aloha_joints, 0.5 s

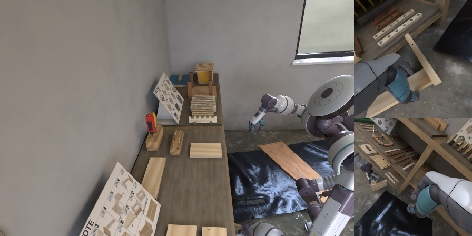R joints 12 58 47 144 77 -88 14, 467 -401 705, -13 0 -99, 95 30 -12, 7, tips 22 38 153, 24 78 155, 8 54 93. L joints 71 27 -78 73 35 -42 45, 580 48 58, -41 -6 -91, -88 28 38, 48, tips 22 -23 153, 31 -92 154, 6 -92 155. Torso joints 144. Base. Camera 813 1095 1704, 14 -86 -49, -99 -11 -9
[1.232, 0.473, -1.358, 1.274, 0.607, -0.728, 0.786, 0.41, 0.022, -0.023, 0.153, 0.031, -0.092, 0.154, 0.006, -0.092, 0.155, 0.217, 1.020, 0.818, 2.516, 1.343, -1.541, 0.249, 0.06, 0.022, 0.038, 0.153, 0.024, 0.078, 0.155, 0.008, 0.054, 0.093, 0.144, 0.000, 0.000, 0.000]

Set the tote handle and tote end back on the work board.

[1.104, 0.500, -1.257, 1.341, 0.269, -0.614, 0.967, 0.28, 0.025, -0.064, 0.140, 0.030, -0.064, 0.147, 0.007, -0.077, 0.149, 0.217, 1.021, 0.818, 2.516, 1.344, -1.541, 0.249, 0.07, 0.022, 0.038, 0.154, 0.024, 0.078, 0.155, 0.008, 0.054, 0.093, 0.144, 0.000, 0.000, 0.000]
